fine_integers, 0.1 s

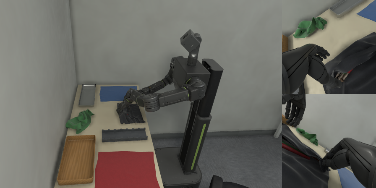R 479 -220 41, 64 22 -73, 74 5 67, 0, tips 14 32 105, 18 42 105, 4 39 105, -11 38 102, -23 40 91. L 500 -51 75, -24 -21 -95, -97 0 24, 72, tips 13 3 104, 18 -81 105, 4 -82 105, -11 -82 102, -23 -83 89. Base. Camera 636 1297 1069, -16 -84 -52, -99 14 7
47936,-22047,4063,17218,19807,8934,0,1406,3183,10504,1780,4198,10545,420,3897,10502,-1060,3786,10231,-2300,3988,9133,50041,-5134,7485,20190,-19653,-314,7246,1263,349,10403,1791,-8142,10495,354,-8171,10499,-1057,-8209,10243,-2344,-8251,8868,0,0,0

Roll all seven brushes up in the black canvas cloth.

47941,-22054,4065,17209,19807,8931,58,1685,6297,8925,1572,2455,9733,419,3114,10101,-1060,3781,10231,-2297,3974,9127,50032,-5190,7489,20226,-19740,-440,7054,1267,96,10404,1789,-7951,10493,357,-8030,10498,-1060,-8112,10242,-2365,-8240,8891,-4,16,-3
